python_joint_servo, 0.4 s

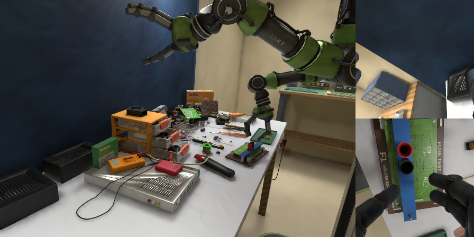R joints -21 -11 87 21 -99 29, 322 -84 98, 18 8 -98, 97 -20 17, 34, tips 0 -26 145, 12 25 146, -12 25 146. L joints 35 -6 124 32 -75 7, 561 444 495, 93 35 -9, 12 -54 -83, 126, tips 0 75 145, 12 -74 147, -12 -74 147. Torso joints 833. Base. Camera 170 945 475, 45 -84 -30, -87 -49 3
right.servo_j([-0.373, -0.191, 1.511, 0.360, -1.725, 0.508])
right.gripper.move(0.034)
right.move_thumb(0.000, -0.026, 0.145)
right.move_index(0.012, 0.025, 0.146)
right.move_middle(-0.012, 0.025, 0.146)
left.servo_j([0.607, -0.105, 2.157, 0.564, -1.306, 0.116])
left.gripper.move(0.126)
left.move_thumb(0.000, 0.075, 0.145)
left.move_index(0.012, -0.074, 0.147)
left.move_middle(-0.012, -0.074, 0.147)
torso.move(0.833)
base.move(0.000, 0.000, 0.000)

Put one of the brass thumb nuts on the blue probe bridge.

right.servo_j([-0.060, -0.301, 1.633, 0.056, -1.818, 0.064])
left.servo_j([0.605, -0.103, 2.156, 0.562, -1.306, 0.117])
